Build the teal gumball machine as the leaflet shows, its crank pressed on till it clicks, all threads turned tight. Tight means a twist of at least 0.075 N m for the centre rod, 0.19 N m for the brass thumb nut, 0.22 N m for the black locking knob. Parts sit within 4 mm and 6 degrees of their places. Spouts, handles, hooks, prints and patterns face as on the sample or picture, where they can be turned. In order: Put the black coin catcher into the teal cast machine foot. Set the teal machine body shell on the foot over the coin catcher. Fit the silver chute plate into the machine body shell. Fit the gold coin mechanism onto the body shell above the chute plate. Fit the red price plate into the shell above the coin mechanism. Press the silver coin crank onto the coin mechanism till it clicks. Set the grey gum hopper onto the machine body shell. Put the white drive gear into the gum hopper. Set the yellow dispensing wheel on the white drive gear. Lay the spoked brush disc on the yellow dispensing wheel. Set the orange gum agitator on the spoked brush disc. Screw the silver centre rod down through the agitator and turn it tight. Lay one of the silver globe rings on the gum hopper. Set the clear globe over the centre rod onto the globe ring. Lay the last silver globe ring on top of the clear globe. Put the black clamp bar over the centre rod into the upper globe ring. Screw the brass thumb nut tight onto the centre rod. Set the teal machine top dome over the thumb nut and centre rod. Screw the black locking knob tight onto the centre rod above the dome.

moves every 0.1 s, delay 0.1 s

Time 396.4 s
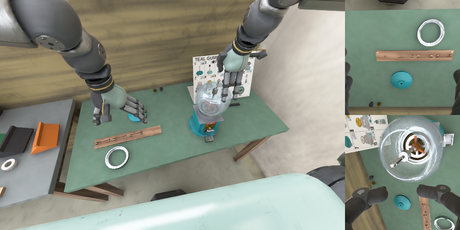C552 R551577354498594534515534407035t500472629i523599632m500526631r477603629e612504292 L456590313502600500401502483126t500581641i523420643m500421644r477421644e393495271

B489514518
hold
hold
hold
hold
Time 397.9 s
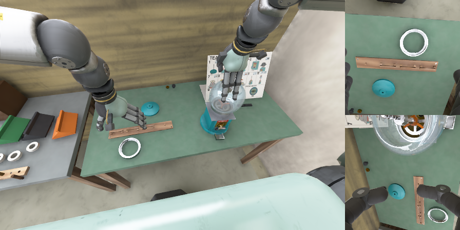C553 R550577354498594534515534407035t500472629i523599632m500526631r477603629e614504292 L452606314501600500402501483126t500581641i523420643m500421644r477421644e392505280

L488552501e495528515
L488552501e495531515
L489553502501500499500e492539514
L489553502e489545511
L489553502e489548508
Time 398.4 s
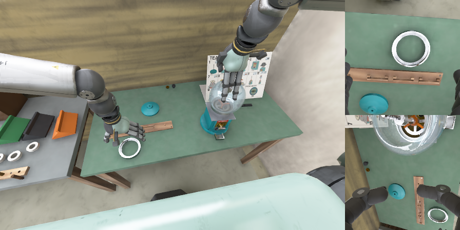C553 R550578354498594534515534407035t500472629i523599632m500526631r477603629e614504292 L446635315501600500402501483126t500581641i523420643m500421644r477421644e389525288

L489551502e491548505
L490549501e490549501
L491544501
L493535501
L495523500
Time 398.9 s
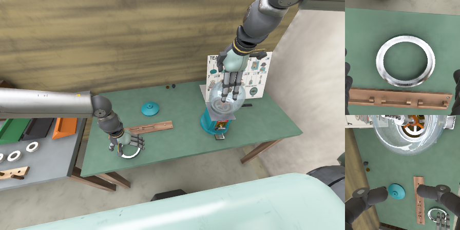C553 R550577354498594534515534407035t500472629i523599632m500526631r477603629e614504292 L440662316501600500402501483126t500581641i523420643m500421644r477421644e386547290

L498511499
L499504499500499499500
hold
hold
L500502507
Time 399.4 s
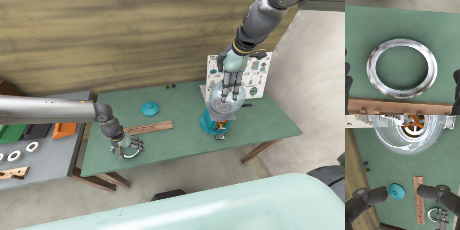C553 R550578354498594534515534407035t500472629i523599632m500526631r477603629e614504292 L439666316502600500402502482126t500581641i523420643m500421644r477421644e385549290

L499505513501500501500e504508503
L498512513e502517501
L498518510
L499518506
L500515501
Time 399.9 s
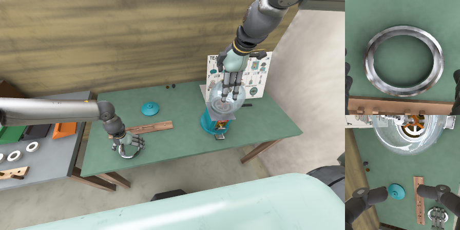C553 R550577354498594534515534407035t500472629i523599632m500526631r477603629e614504292 L438672322501600501402501482126t500581641i523420643m500421644r477421643e387556291

L500509499
hold
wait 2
Lt500496503i500502502m500504502r500503502
Lt500495504i500504503m500505503r500505503
Lt500494503i500505503m500505503
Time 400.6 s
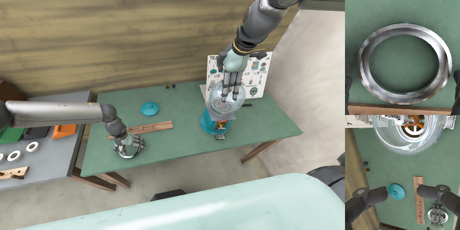C553 R550577354498594534515534407035t500472629i523599632m500526631r477603629e614504292 L438675322501600501402501482126t500581642i523421644m500422644r477421644e388557291

Lt500493502i500507502m500505502r500506502
Lt500493501i500507501m500506501r500506501
Lt500498500m500505500
Li500505500m500504500r500505500
Lt500500499i500505500m500504500r500504500
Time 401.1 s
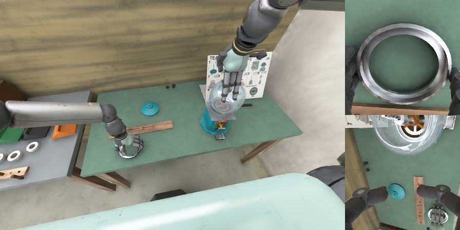C553 R550577354498594534515534407035t500472629i523599632m500526631r477603629e614504292 L438675322501600501402501482124t500573645i523432647m500431647r477432647e388557291

Lt500496500i500505500m500504500r500504500
Li500505500m500504500r500504500
Lt500499500i500505500m500499500r500504500
Lt500501500i500505500r500504500
Li500499500r500504499
Li500499500r500504499
Lt500497501i500501500r500499500
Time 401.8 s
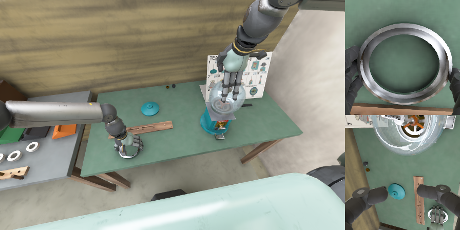C553 R550577354498594534515534407035t500472629i523599632m500526631r477603629e614504292 L438675322501600501402501482124t500573644i523436646m500432647r477439646e388557291

Lt500488503i500507501m500505501r500503501
Lt500478504i500511501m500510502r500508502
Lt500473504i500514502m500513503r500514502
Li500515502r500514502
Li500517502m500513502r500516502
Lm500514502
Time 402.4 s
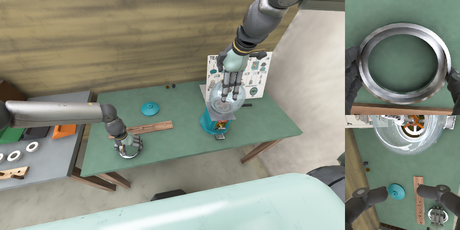C553 R550577354498594534515534407035t500472629i523599632m500526631r477603629e614504292 L438675322501600501402501482117t500569645i523438646m500434647r477439647e388557291

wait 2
L499492499
L499482499
L499471500500499500500
L498464500500498500500
L496457502500496500500e492472493
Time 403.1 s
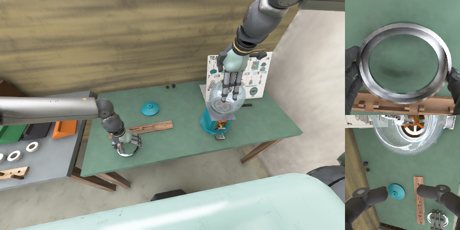C553 R550577354498594534515534407035t500472629i523599632m500526631r477603629e614504292 L438663322501600501402502480117t500569645i523438646m500434647r477439647e384551289

L494452503500493500500e492469492
L494449504500492500500e492470490
L493450503499492500500e494473490
L494453503499492501500
L494457504500493501500
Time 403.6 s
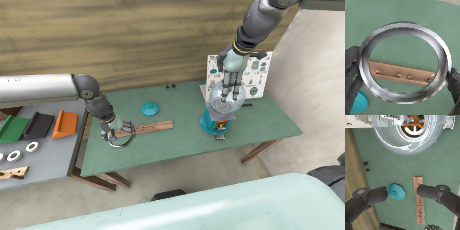C553 R550577354498594534515534407035t500472629i523599632m500526631r477603629e614504292 L434635325501600501406502467117t500569645i523438646m500434647r477439647e380535283

L496468502500495500500e499479493
L497479501500497500500e503478496
L498490501500498500500e503485498
hold
L500501499
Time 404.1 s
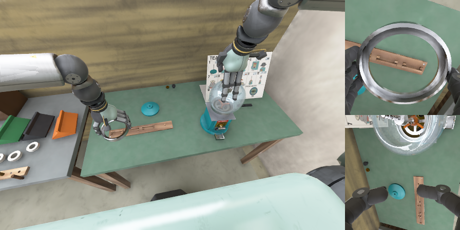C553 R550577354498594534515534407035t500472629i523599632m500526631r477603629e614504292 L433625326501600501408502461117t500569645i523438646m500434647r477439647e380526281

hold
B500499499
B503493492
B508481480
B512467467
B516455455
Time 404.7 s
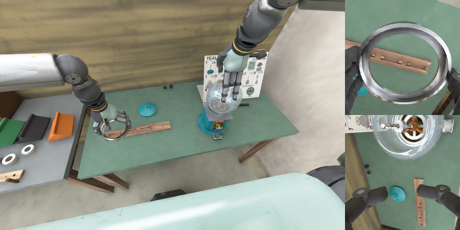C552 R551577354498594534515534407035t500472629i523599632m500526631r477603629e619504292 L434625326502600502408502461117t500569645i523438646m500434647r477439647e385527285

B518447447
B519444444
B518446445
B517452450
B514461459
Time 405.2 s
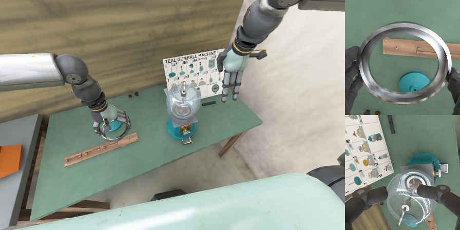C553 R550578353497594534514534407035t500472629i523599632m500526631r477603629e617504290 L433625325501600501408501461117t500569645i523438646m500434647r477439647e383526284

B510472470
B505485484
hold
hold
hold
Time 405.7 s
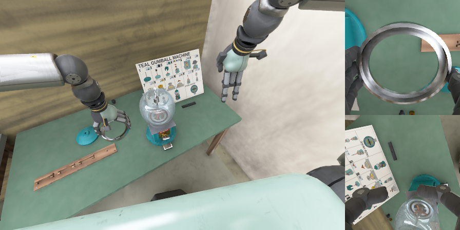C553 R550577353497594534515534407035t500472629i523599632m500526631r477603629e613504292 L433625326501600501408501461117t500569645i523438646m500434647r477439647e379526281

hold
hold
hold
hold
hold
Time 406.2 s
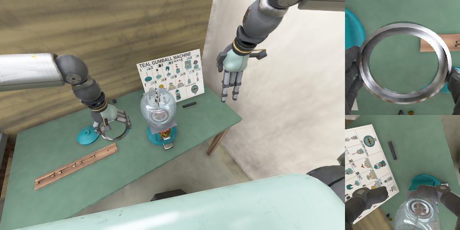C553 R550578354498594534515534407035t500472629i523599632m500526631r477603629e614504292 L433625326501600501408502461117t500569645i523438646m500434647r477439647e380526281

hold
hold
L502492500
L504482501
L507471502e509478499
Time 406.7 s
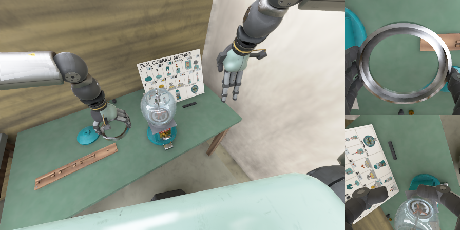C553 R550577354498594534515534407035t500472629i523599632m500526631r477603629e614504292 L434621326501600501408502461117t500569645i523438646m500434647r477439647e381525281

L510462503e513468497
L511455504e514467496
L511453505e517464494
L512452505e519463493
L513453505e523463492
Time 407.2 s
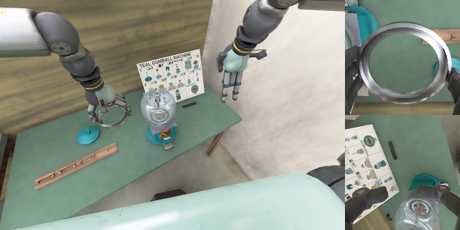C553 R550577354498594534515534407035t500472629i523599632m500526631r477603629e614504292 L440597329501600501408502461117t500569645i523438646m500434647r477439647e388506277

L516454507e525467494
L519456508500500501500e529469496
L525461512e536471500
L532468515e539479506
L538480518500501500500e540489514
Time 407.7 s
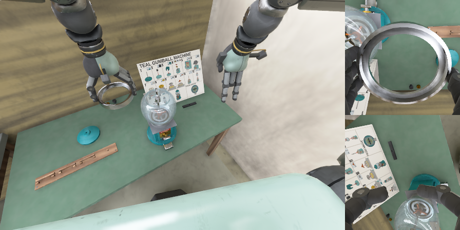C553 R550577354498594534515534407035t500472629i523599632m500526631r477603629e614504292 L452574336501600501408501461117t500569645i523438646m500434647r477439647e405489276

L543491521t500477504m500513503
L544498522
L544501521
L542504519
L539508518
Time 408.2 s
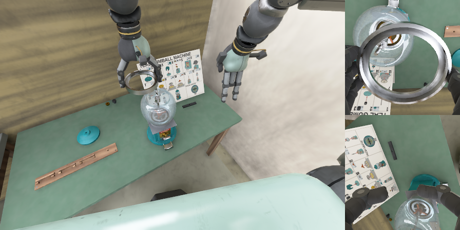C553 R550578354498594534515534407035t500472629i523599632m500526631r477603629e613504292 L476573347500600501407501462117t500569645i523438646m500434647r477439647e429491287

L526516512e528509512
L511524505e510511510
L502526501
L499526499
L499522499
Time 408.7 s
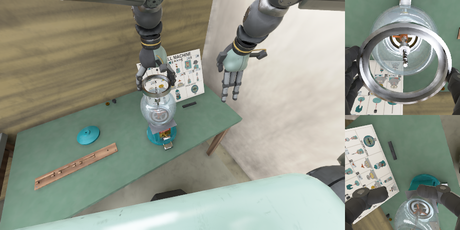C553 R550577354498594534515534407035t500472629i523599632m500526631r477603629e614504292 L484584351501600501407501462117t500569645i523438646m500434647r477439647e435497293

L499519498
L499510499
L499503499500500500500
hold
hold
L499501499498500499500
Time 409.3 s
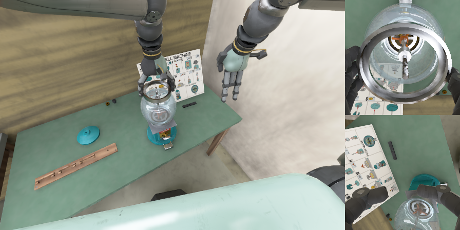C553 R550577354498594534515534407035t500472629i523599632m500526631r477603629e614504292 L484589351501600501407501462117t500569645i523438646m500434647r477439647e434500295

L498503501496500499500
L497504502495500498500
L497505502494500498500
L498506502495500498500
L498507501497500499500
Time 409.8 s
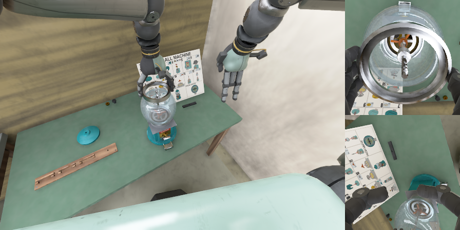C553 R550577354498594534515534407035t500472629i523599632m500526631r477603629e614504292 L483591352503600492407500462117t500569645i523438646m500434647r477439647e437503297

L499508499
L500508498
L500505498
L499503498
L500502497
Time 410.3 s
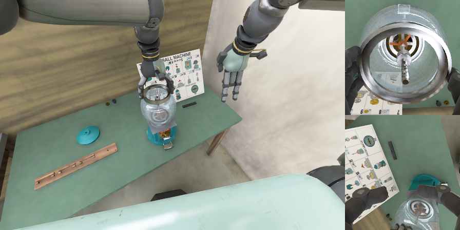C553 R550577354498594534515534407035t500472629i523599632m500526631r477603629e614504292 L483595352504599491407500462117t500569645i523438646m500434647r477439647e436505298

L501501496
L501500496
L500501496501500500500
L500501496503500501500
L500501497505500502500
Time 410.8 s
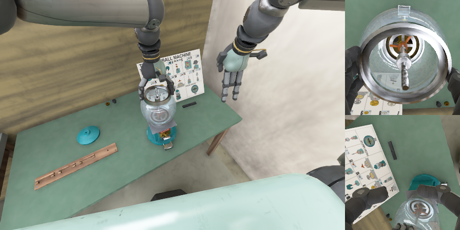C553 R550577354498594534515534407035t500472629i523599632m500526631r477603629e614504292 L483595351504600492407500462117t500569645i523438646m500434647r477439647e435505298

L500501498506500502500
L500502498506500502500
L499502499504500502500
L499501500502500501500
hold
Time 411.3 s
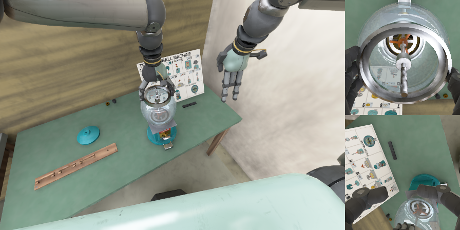C553 R550577354498594534515534407035t500472629i523599632m500526631r477603629e614504292 L483596351500600501407500462117t500569645i523438646m500434647r477439647e434504297

L499500499501500500500
hold
hold
hold
L500502499
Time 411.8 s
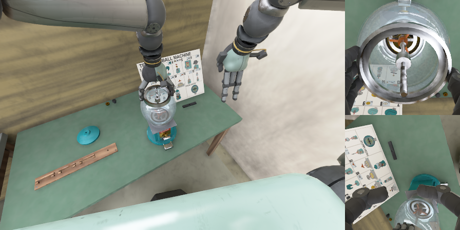C553 R550577354498594534515534407035t500472629i523599632m500526631r477603629e614504292 L483596351500600502407500462117t500569645i523438646m500434647r477439647e433503297

L500504499
L500505499
L499500499
L499500498
hold
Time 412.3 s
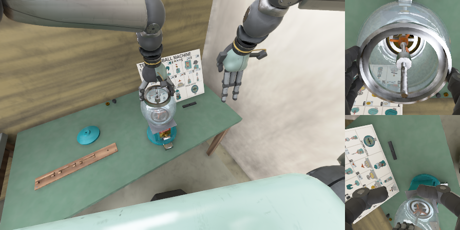C553 R550577354498594534515534407035t500472629i523599632m500526631r477603629e614504292 L483596351500600502407501462117t500569645i523438646m500434647r477439647e433504297

hold
Lt500478503r500516502
hold
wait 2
L500501498
hold
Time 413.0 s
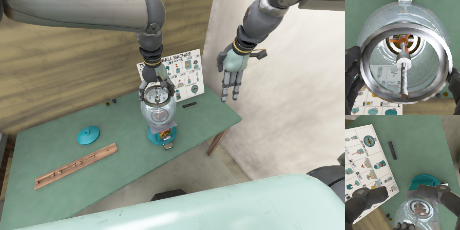C553 R550577354498594534515534407035t500472629i523599632m500526631r477603629e614504292 L484596351500600502407501462117t500570644i523439647m500435647r477440647e433504297

hold
L499501498
Lt500477504m500511502r500515502
Lt500483504i500512502m500508502r500511502
Lt500494502i500504501m500503501r500504501
Lt500501500i500499500m500499500r500499500
hold
Lt500501500i500499500m500499500r500499500
hold
Lt500502500i500497500m500497500r500497500
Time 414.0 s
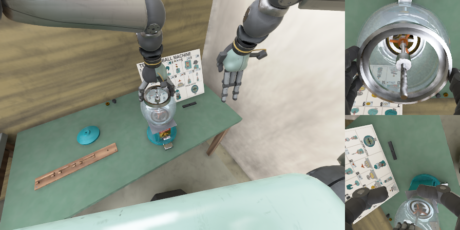C553 R550577354498594534515534407035t500472629i523599632m500526631r477603629e614504292 L483597351500600502407501462122t500572644i523437646m500433647r477438647e433504297

Lt500505500i500492500m500494499r500492500
Lt500507499i500488499m500490497r500490499
Lt500505499i500490499r500489498
Lt500502500
Lm500499500r500496499
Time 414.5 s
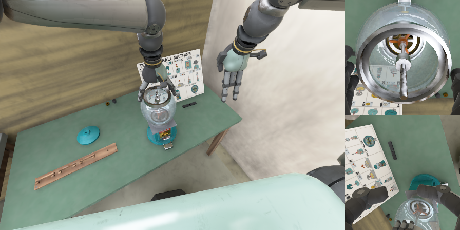C553 R550577354498594534515534407035t500472629i523599632m500526631r477603629e614504292 L483597351500600502407500462126t500579643i523424645m500423645r477426646e433504297

hold
L500498499t500499500m500501501
L500494499
L500487499
L499480499
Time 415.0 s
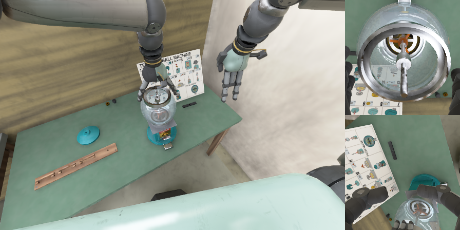C553 R550577354498594534515534407035t500472629i523599632m500526631r477603629e614504292 L484595351500600502407500462126t500578644i523423645m500423645r477424645e433502296

L499471498
L499466499
L500471499
L500479499
L499490498
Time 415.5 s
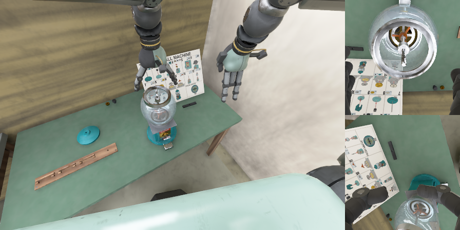C553 R550577354498594534515534407035t500472629i523599632m500526631r477603629e614504292 L484579351500600502407501462126t500578643i523423645m500423645r477424645e435495292

L499497499
hold
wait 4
L499501498
hold
hold
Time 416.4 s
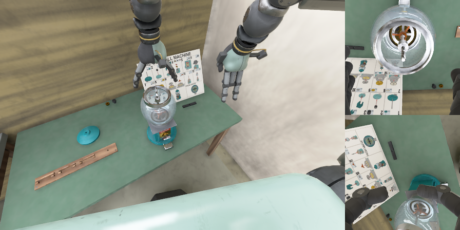C553 R550577354498594534515534407035t500472629i523599632m500526631r477603629e614504292 L483578351500600502407500462126t500578643i523423645m500423645r477424645e436495291

hold
R492504501498498500500t500501500m500499500 L491501499
R483509504495496499500 L481501499e488497496
R472515508492493498500 L469500499e480496494
R464518510489490498500 L460500499e474497493
R462519510489490498500 L454500499e471497492
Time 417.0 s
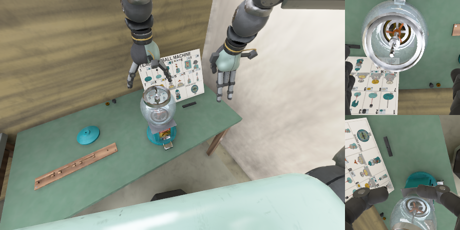C553 R542582356497597524523524406034t500473629i523599632m500525631r477603629e601502301 L474577351500600502407500462126t500578643i523423645m500423645r477424645e426494289

R464519509490491498500 L452500499499500500500e471498491
R473515506492493499500 L452500499e472499490
R482510504494495499500 L451500499e474500489
R492505502 L452500498e476500489
R498502499500499500500 L452500498500500500500e478500489
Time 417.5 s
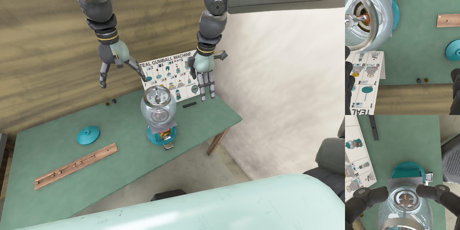C553 R527590361498600508536508407034t500473629i523599632m500525631r477603629e586502311 L447578351500600501407500462126t500578643i523423645m500423645r477424645e411493283

L456500499
L461500499499500500500
L470501499
L480501500
L491500499
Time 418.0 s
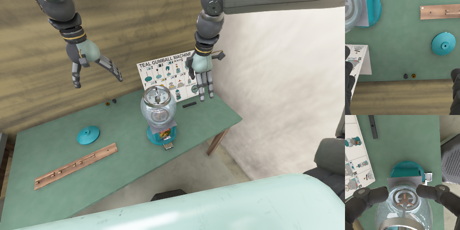C553 R527590361498600509536509407034t500473629i523599632m500525631r477603629e586503311 L426578351501600500407500462126t500578643i523423645m500423645r477424645e403494279

hold
R500500499
hold
hold
hold
hold
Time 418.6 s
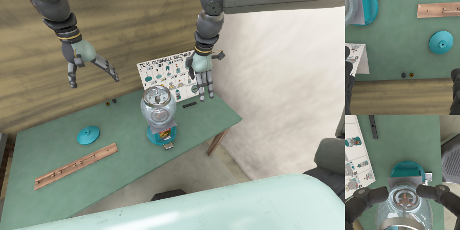C553 R527590361498600509536509407034t500473629i523599632m500525631r477603629e586503311 L425578351500600500407500462126t500578643i523423645m500423645r477424645e403494279

L501500500
hold
L500501499
hold
hold
B503498500
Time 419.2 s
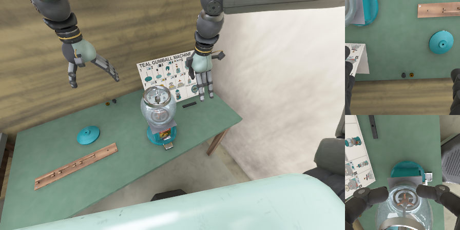C553 R527590361498600509536509407034t500473629i523599632m500525631r477603629e586503311 L425578351500600500407500462126t500578643i523423645m500423645r477424645e403494279

B513493498
B525487496
B534482495
B536481496
B530484496
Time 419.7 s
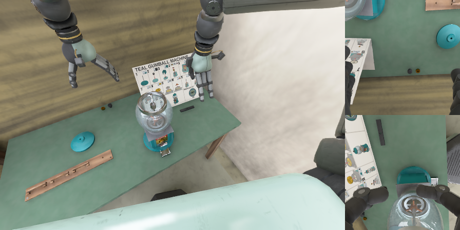C553 R527590361498600508536509407034t500473629i523599632m500525631r477603629e586503310 L425578351500600499407500462126t500578643i523423645m500423645r477424645e403494279

B518490497
hold
hold
hold
hold
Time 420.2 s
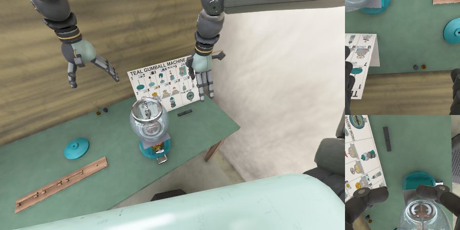C552 R527589361498600509536509407034t500473629i523599632m500525631r477603629e587503312 L425577351500600500407500462126t500578643i523423645m500423645r477424645e403494280

hold
hold
hold
hold
hold
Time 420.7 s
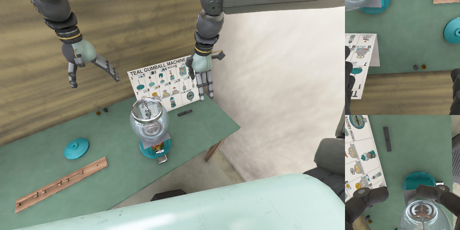C553 R527589361498600509536509407034t500473629i523599632m500525631r477603629e586503311 L425577351500600500407500462126t500578643i523423645m500423645r477424645e403494279

hold
R500510502
R500520505
R501531510499499500500
R501540514
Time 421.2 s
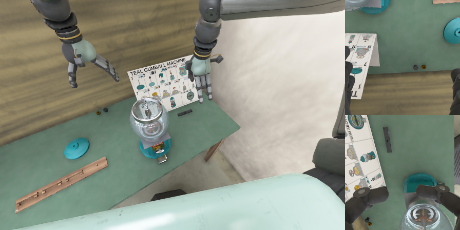C553 R527597364498600508537508407034t500473629i523599632m500525631r477603629e585507314 L425578351500600500407500462126t500578643i523423645m500423645r477424645e403494279

R501546515499499499500
R500548515499498499500
R500550516499498500500
R501549516499499500500e489535516
R502549516499499500500
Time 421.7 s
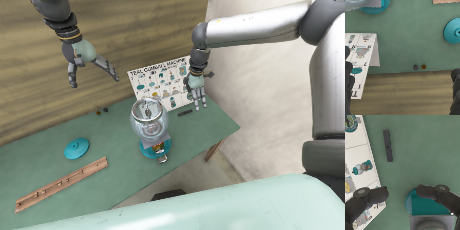C553 R527624373499600505539505408034t500473629i523599632m500525631r477603629e578523323 L425578351500600500407500462126t500578643i523423645m500423645r477424645e403494279

R501550516499499500500
R501550516499499500500e484539511
R501551516499499499500e482543510
R501551516499499499500e476540508
R500549516e474539505
